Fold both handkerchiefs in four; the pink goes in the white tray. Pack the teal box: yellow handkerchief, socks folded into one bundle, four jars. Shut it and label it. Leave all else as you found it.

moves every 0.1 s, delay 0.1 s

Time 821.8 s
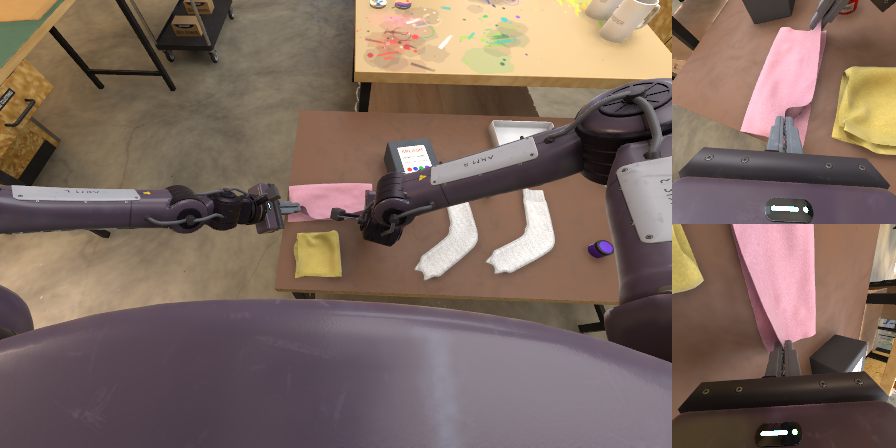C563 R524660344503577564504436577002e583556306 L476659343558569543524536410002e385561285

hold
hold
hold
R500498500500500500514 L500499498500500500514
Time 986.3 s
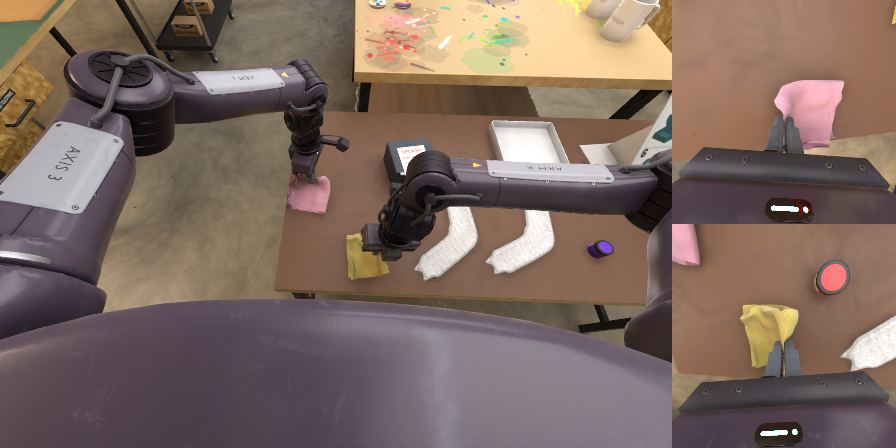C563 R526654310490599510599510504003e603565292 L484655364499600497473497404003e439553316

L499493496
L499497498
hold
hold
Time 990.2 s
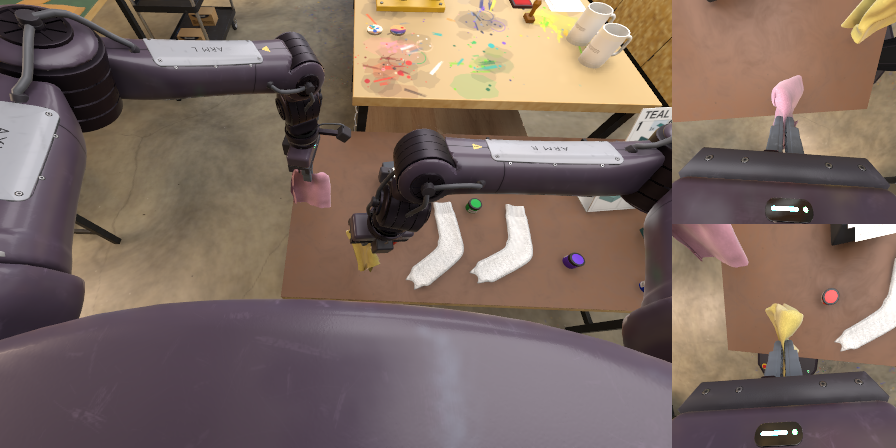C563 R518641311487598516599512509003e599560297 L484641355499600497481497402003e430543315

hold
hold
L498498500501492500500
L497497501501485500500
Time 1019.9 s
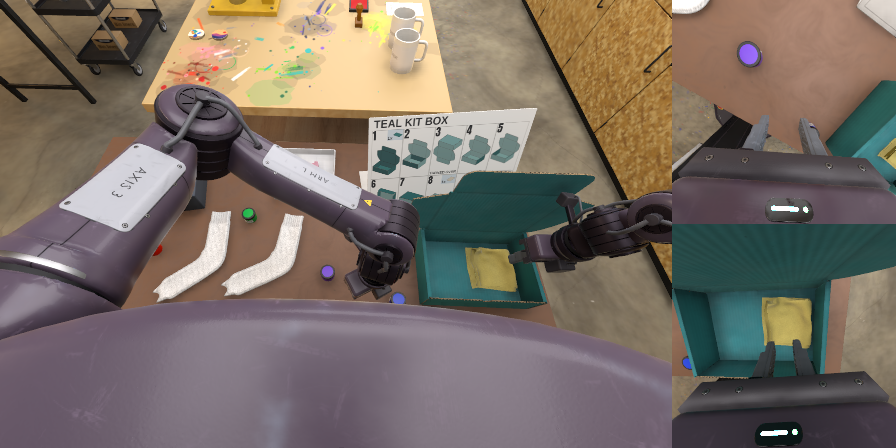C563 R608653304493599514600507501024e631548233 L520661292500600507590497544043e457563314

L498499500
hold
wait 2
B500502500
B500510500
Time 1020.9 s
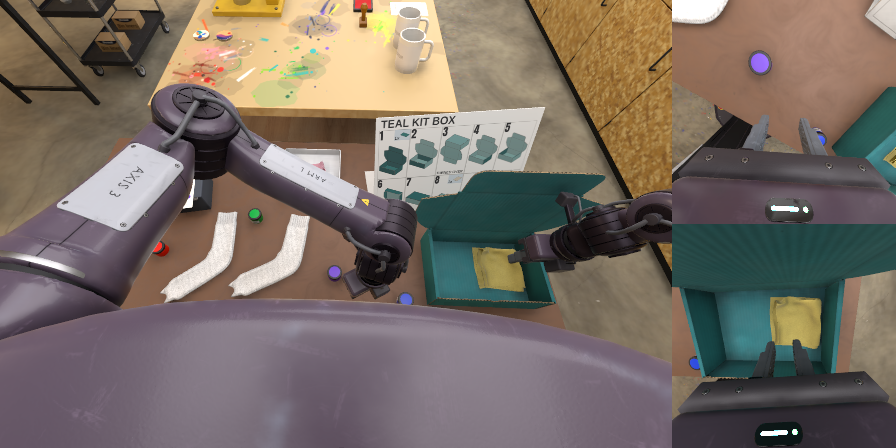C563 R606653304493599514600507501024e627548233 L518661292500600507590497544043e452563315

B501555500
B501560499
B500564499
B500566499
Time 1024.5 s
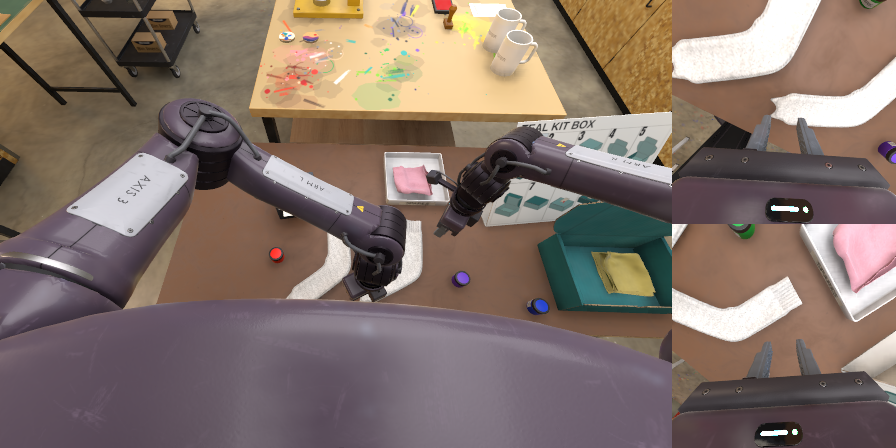C563 R568663331496600503549499587034e614561281 L519669291503600503590496543037e455567313

R483512517498483498500 L499504499500501500500
R483512518499483498500 L499504499499501500500
R483512518499483498500 L499504499
R484511515499484499500 L498504499
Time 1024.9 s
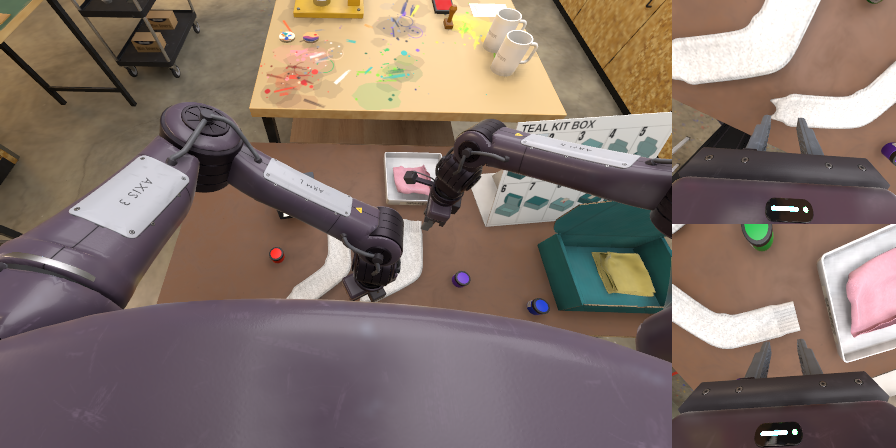C563 R561668340499600500525501597037e603564292 L519672291503600502591497542037e456569313

R490506509500490499500 L499502499500501499500
hold
R500498499500500500500
hold
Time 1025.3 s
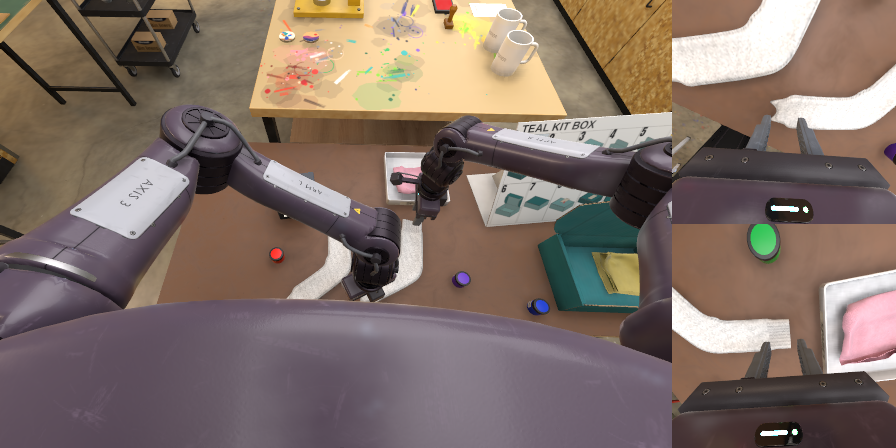C563 R558671343500600499513501599037e600565294 L519672291504600501591496541037e456569312

R499499499
hold
hold
R497511498498500500500 L497508500500499499500
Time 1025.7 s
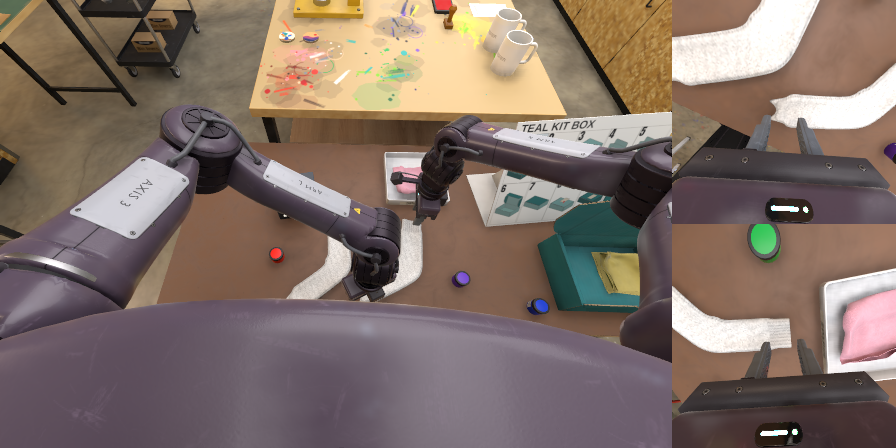C563 R558671343500600498513502599037e600565294 L519672291504600501591496541037e455569313

R496522498497500500500e483510508 L496517500501499498500
R497522498498499500500 L496519500
R498515499 L498516500
R500511498 L500512498
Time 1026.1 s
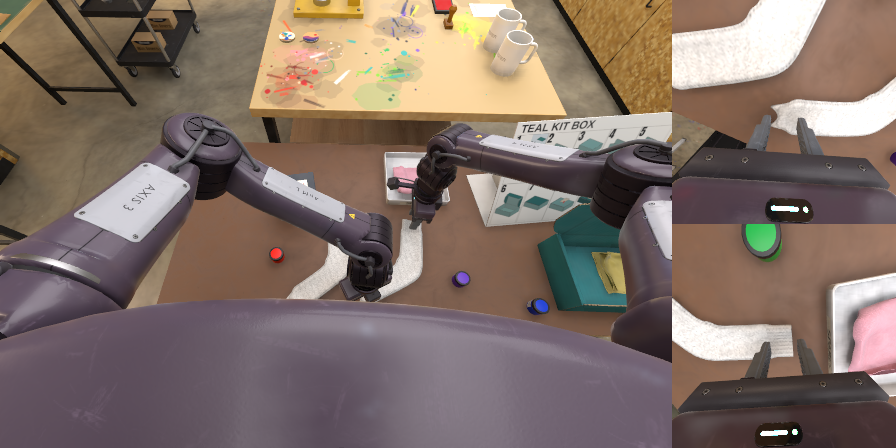C563 R557679343499600495512505599037e595569296 L519679291505600502590494542037e455573311

R500508499 L500508498500499500500
R499505499500499500500 L499505499
R499504499 L498504499
R499502499500499500500 L498503500500499500500
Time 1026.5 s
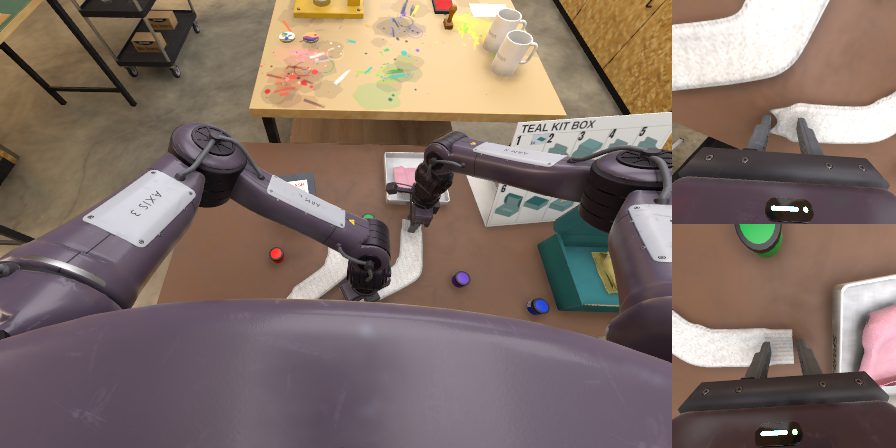C563 R557683343499600495511505599037e593571297 L518683291505600502590495543037e455575311

R499501499500499500496 L499501500500499500496
L500501500
R499499498500501500492 L501501500501500500491
R499499497
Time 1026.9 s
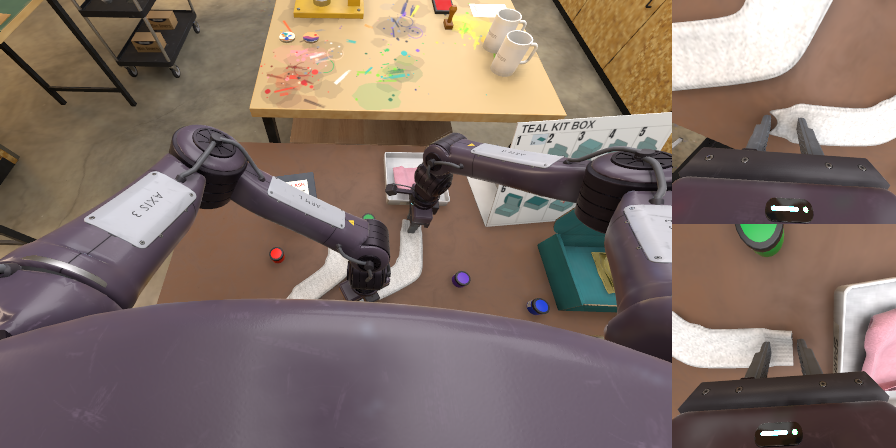C563 R557684343499600495510505599033e593571297 L519684291505600502590495544037e456575311

R500499497500501500496 L502501501500501499493
hold
R499499498501501500495 L500500500500501500497
R498499497 L500501500
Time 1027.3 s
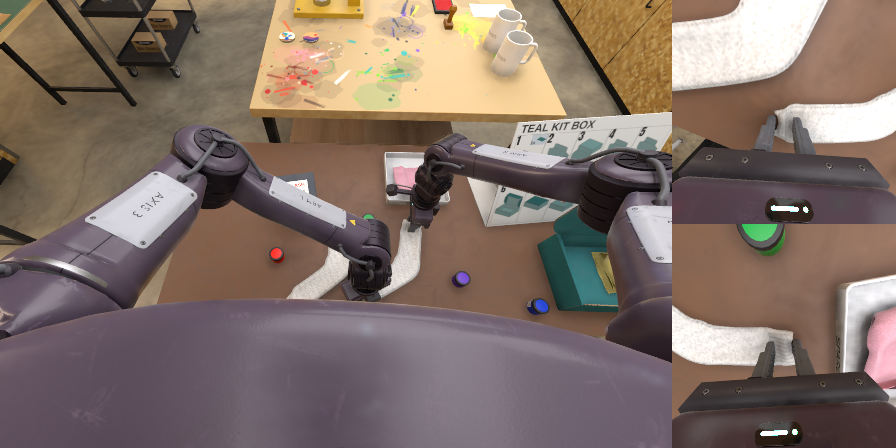C563 R557683342499600495512505599021e594571296 L519683292505600502590494543022e456575311

R499499497500500500497 L501501500500501500496
L501501500500501500500
R499500498500501499495 L500501500500501500496
R499500497 L500501500
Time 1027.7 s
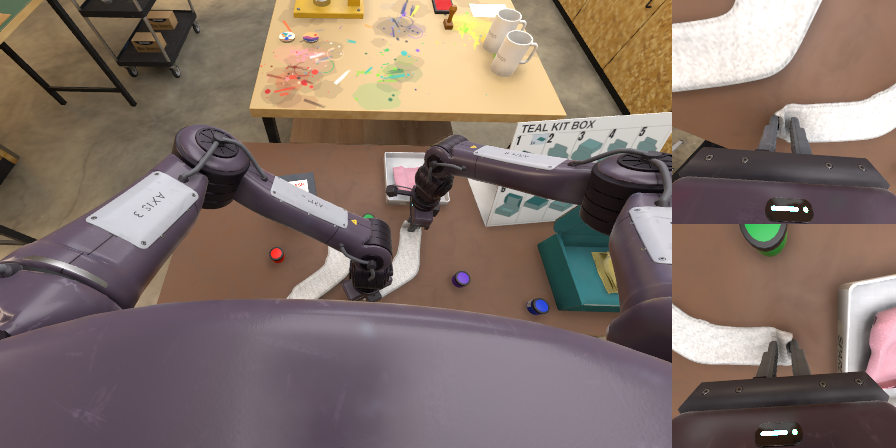C563 R557683341499600495512505599013e594571296 L520683292506600502591494542014e456575310

R499499497500501500497 L500501500500501500496
R499499497
R499500497500501500497 L500501500500501501497
L501501500
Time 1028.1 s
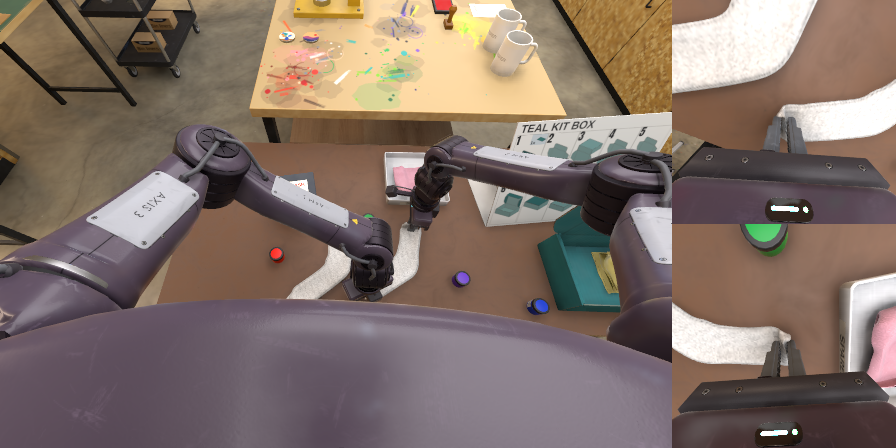C563 R557683341499600495514505599005e595572296 L521683292506600502591494541005e457575310

R499500497500501500500 L501501500500501500500
hold
R499500497500501500500 L500501500
hold
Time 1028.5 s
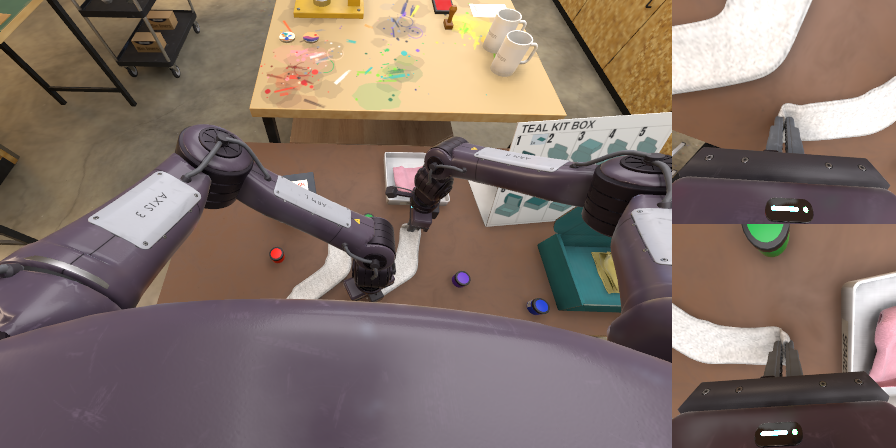C563 R557683340499600495515505599004e595572295 L521683293505600502592494539004e457575310

hold
hold
R500494499498499500500 L500495499501500498500
R500488499496498500500 L500490499501499497500
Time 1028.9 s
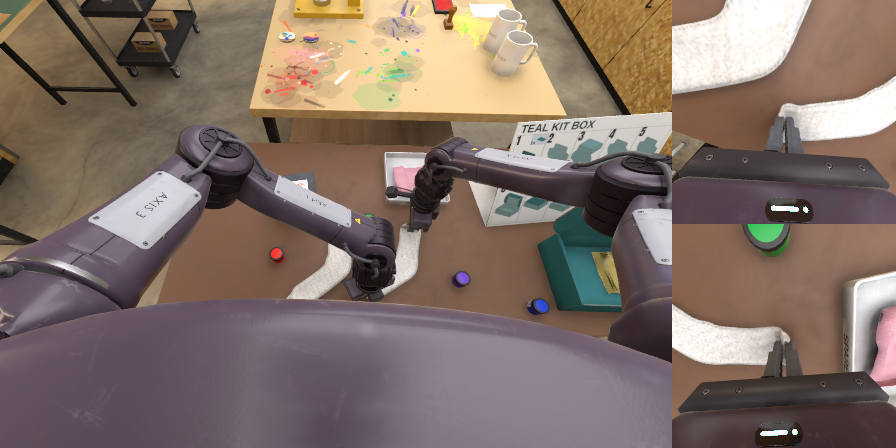C563 R557683339499600494515506599004e595571295 L521683293506600503592493539004e457574311

R498486499497499500500 L499487500501499497500e493491504
R498486498498499500500 L499487500501499497500e494490504
R498487498498499500500 L499488500502499497500
R498488498497499500500 L499488499
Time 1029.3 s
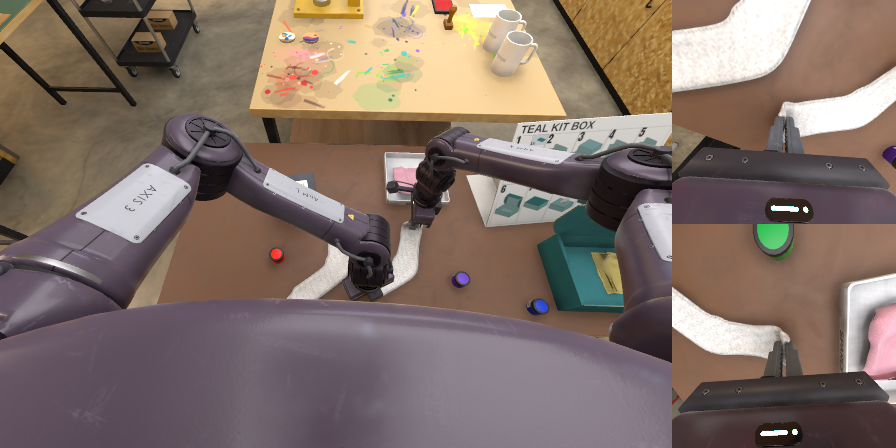C563 R557678339499599490513510599004e595569296 L522678293511599505591488541004e454571312

R497488498497499501500 L499488499501499498500
R498489498 L499489500
R499493498499500500500
L500498499500500499500
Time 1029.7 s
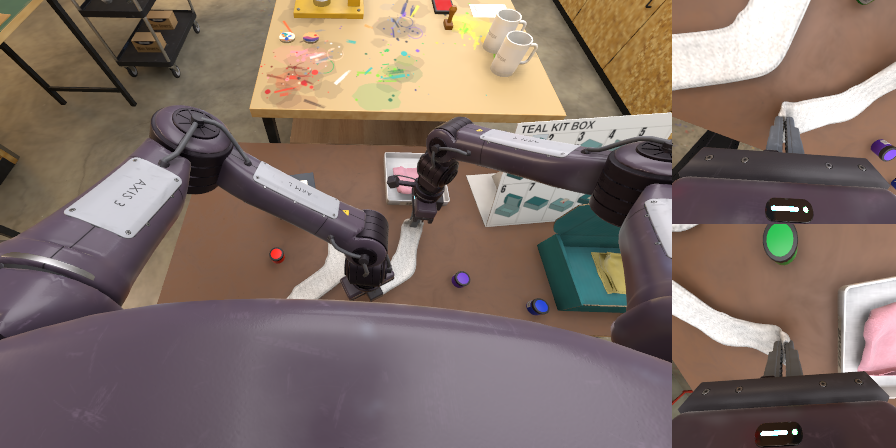C563 R556674339498599487513513598004e596567297 L522674293512599506590486541004e452569313

hold
R499499499
hold
R498496499 L498496499
R496489499499499500500 L497490498501499499500
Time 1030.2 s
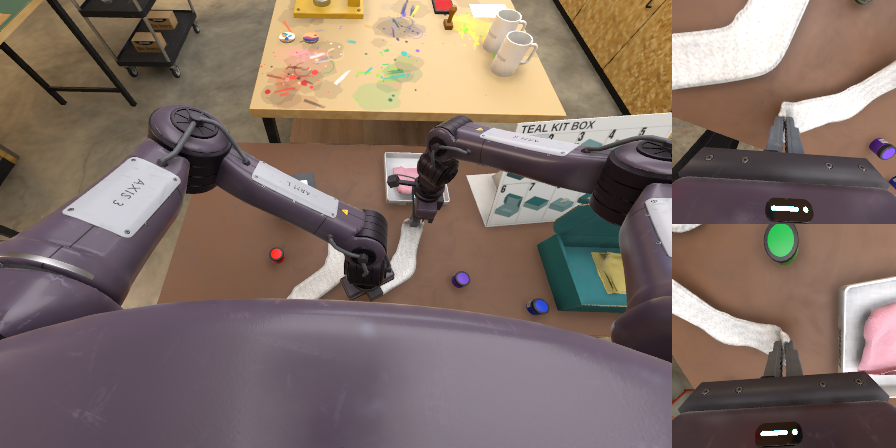C563 R556673339498599486513514598004e595567297 L521673293513599506590486541004e451569313

R495482498 L496484497
R494480498499499500500 L495482496501498499500
R494480498498500500500e497489505 L495482496
R494480498498500500500e496486506 L495483497500499498500
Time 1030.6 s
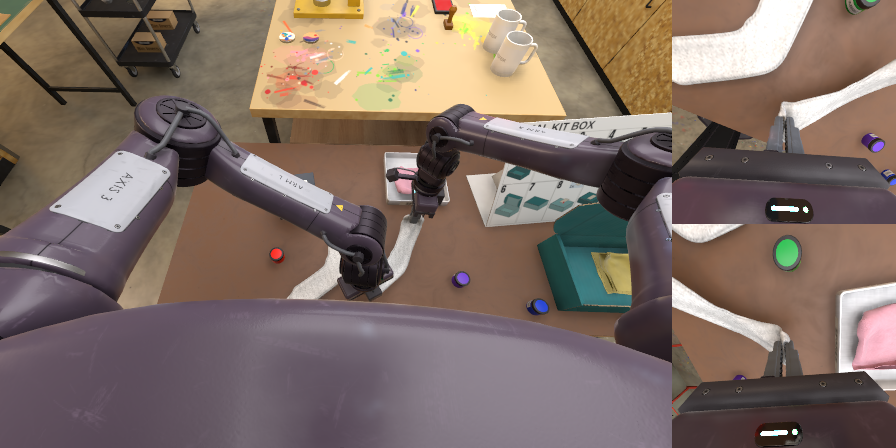C563 R554665338498599484511516598004e596563298 L520666292515599507589484543004e448566314

R491483498498499500500e492484509 L493485497500498498500
R484488498498498500500e487486510 L488488496501498499500
R479491498499498500500e483489512 L483492495501498499500
R477492498499498500500e481490512 L481494495
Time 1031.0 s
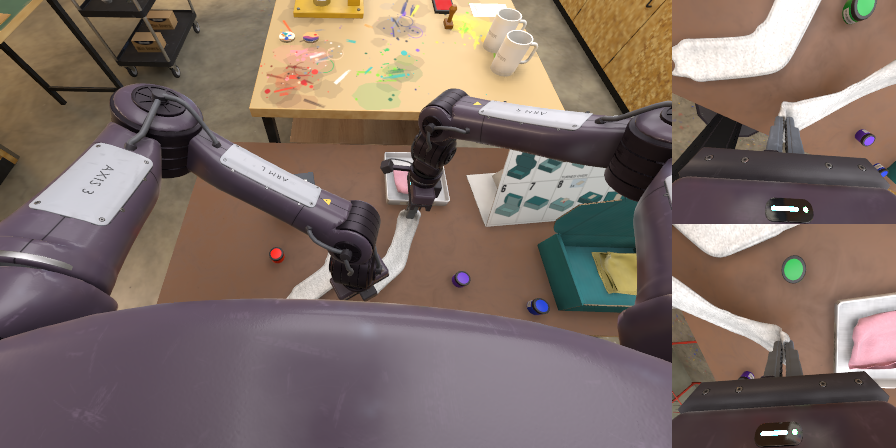C563 R548659338498598482509518598004e592556301 L515660291517598509587481546004e442563315

R477492499499497500500e480491511 L481494495500499499500
R478492499499497500500e481493509 L481493496501498499500
R478493499499498500500e481499509 L482493495501498499500
R477493499499498500500e481500507 L482494495500498499500
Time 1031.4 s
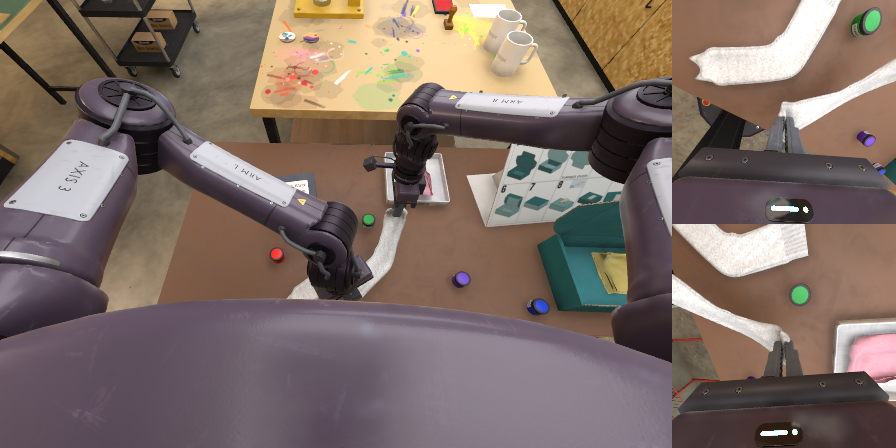C563 R538656338499598480506520598004e585553305 L507658289518598510586479547004e435561315

R477494498499498500500 L482495495
R476498499500498500500 L481498495500498500500
R476501498500498500500 L481500495501498500500
R476502498500498500500 L482501494500498500500
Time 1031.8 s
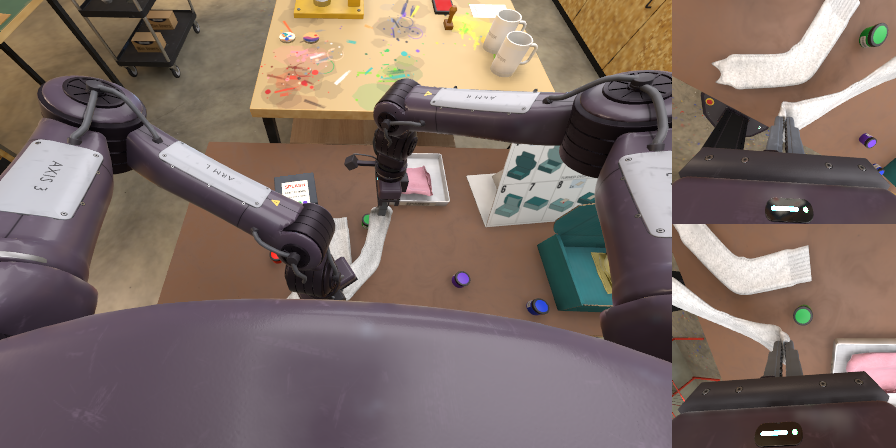C563 R528656338499598479502521598004e577554308 L499657287518598511584479550004e427560313

R476503498500498500500 L482501494500498500500e483496496
R476503498500497500500 L482501494500498500500
R476502498500497500500 L481501495500497500500
R476502498501498500500 L482501495500497500500
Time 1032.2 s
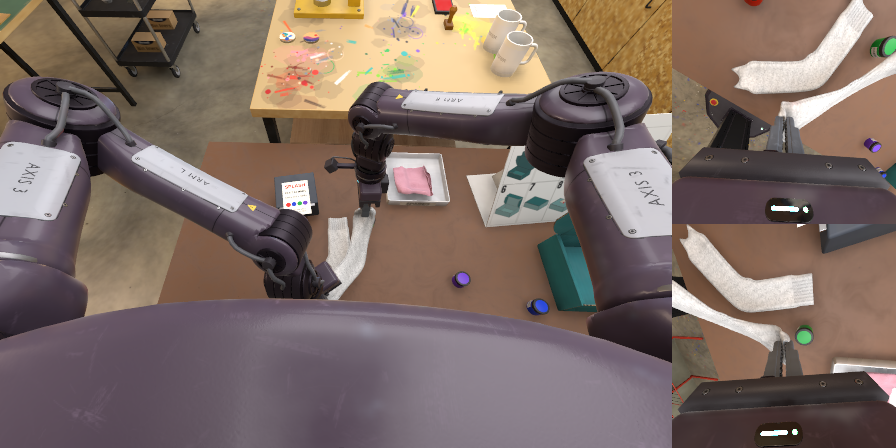C563 R517657338501598479499521598004e568556310 L491658285518598511582479553004e419559311

R480502498501498500500 L485501495
R490501498 L492500497
hold
hold
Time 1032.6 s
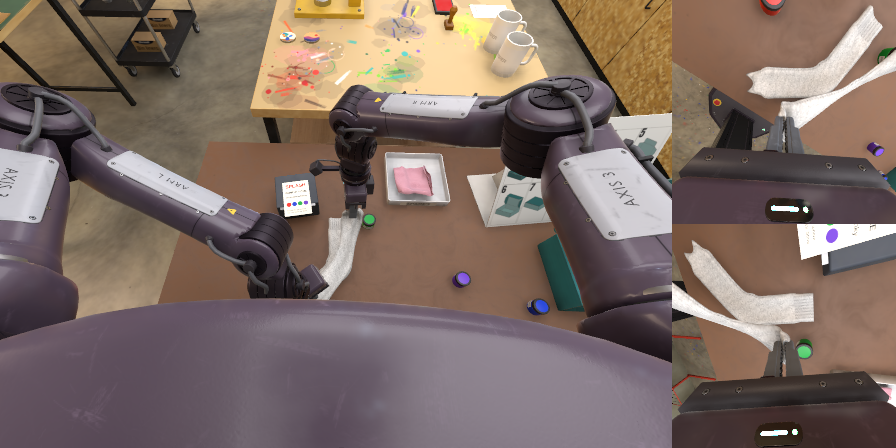C563 R512658338501598480497520598004e564557310 L487658284518598511581479554004e415559309

R501499499
hold
L501500499
L502500499
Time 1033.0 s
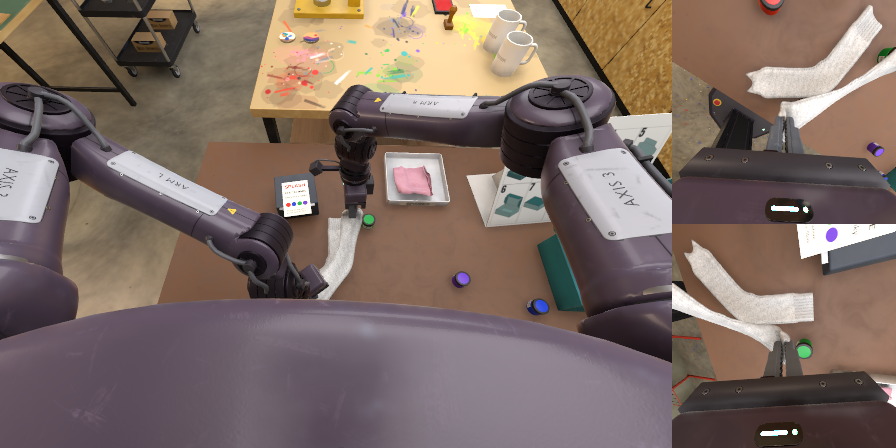C563 R512658338501598480497520598004e563557310 L487658284518598511581479554004e415559309

hold
L502499498
hold
hold
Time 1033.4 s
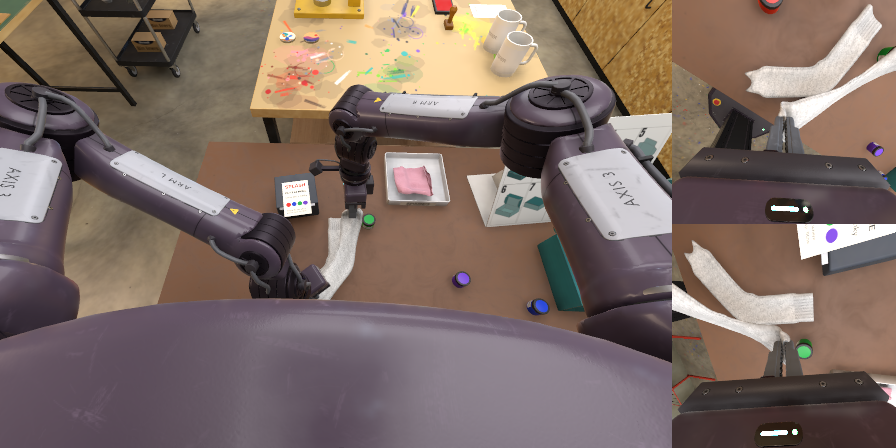C563 R512658338501598480497520598004e563557310 L488658284518598511581479554004e415559310

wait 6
R500504499 L499504500
R500509500502499500500 L497509500
R500511501 L496511500
R499510501502499500500 L496511500
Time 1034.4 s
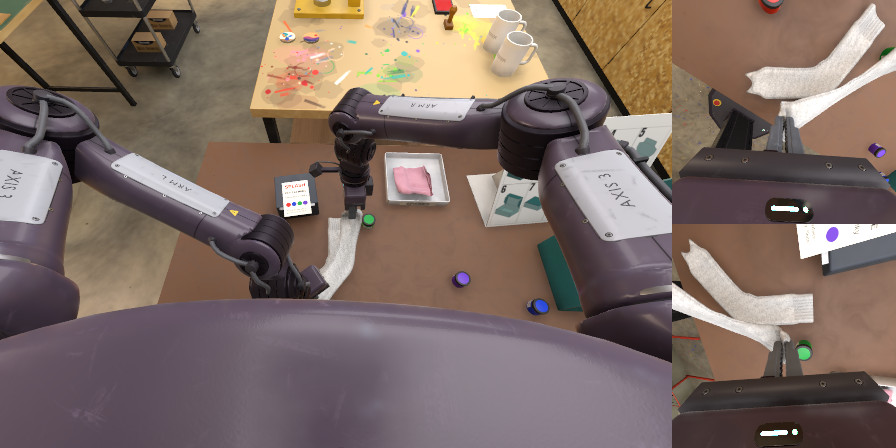C563 R512661338501598481496519598004e562559310 L487661284518598511582479554004e414560309

R495510502502499501500 L494511501
R493510502 L493510502e487505493
R492509503 L492509503e483508489
R491509503 L491509503e484507489
